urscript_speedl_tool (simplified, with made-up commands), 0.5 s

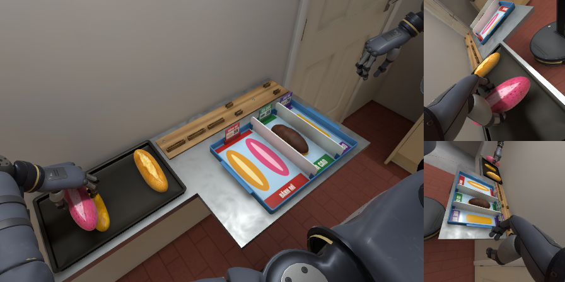R 482 486 687, 0 100 0, -99 0 -11, 24, tips 15 27 124, 24 66 126, 7 66 125, -10 40 65, -21 39 59. L -365 582 321, -18 98 5, -80 -12 -59, 48, tips 17 -14 125, 21 -78 125, 4 -77 125, -10 -40 66, -21 -39 60. Base. Camera 672, -3 75 66, 100 4 0

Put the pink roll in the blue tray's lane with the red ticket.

right: speedl(in_tool([0.000, 0.000, 0.000, 0.00, 0.00, 0.00]), a=5)
right: rq_move(192)
right: set_thumb([0.000, 0.000, 0.000])
right: set_index([0.000, 0.000, 0.000])
right: set_middle([0.000, 0.000, 0.000])
right: set_ring([0.000, 0.000, 0.000])
right: set_little([0.000, 0.000, 0.000])
left: speedl(in_tool([0.060, -0.203, -0.063, 0.00, 0.00, 0.00]), a=5)
left: rq_move(134)
left: set_thumb([0.000, 0.000, 0.000])
left: set_index([0.000, 0.000, 0.000])
left: set_middle([0.000, 0.000, 0.000])
left: set_ring([0.000, 0.000, 0.000])
left: set_little([0.000, 0.000, 0.000])
set_base([0.000, 0.000, 0.000])
